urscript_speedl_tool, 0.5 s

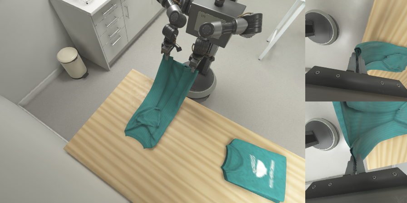R 92 908 811, -2 100 -4, -54 -4 -84, 5. L 259 909 705, -3 100 -4, -53 -5 -84, 5. Base. Camera 1937, -1 89 46, 100 1 0

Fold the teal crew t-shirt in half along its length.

speedl(in_tool([0.001, 0.000, -0.002, 0.01, -0.01, 0.00]), a=5) # right
rq_move(242) # right
speedl(in_tool([0.000, -0.002, -0.005, 0.03, 0.00, 0.00]), a=5) # left
rq_move(243) # left
set_base([0.000, 0.000, 0.000])
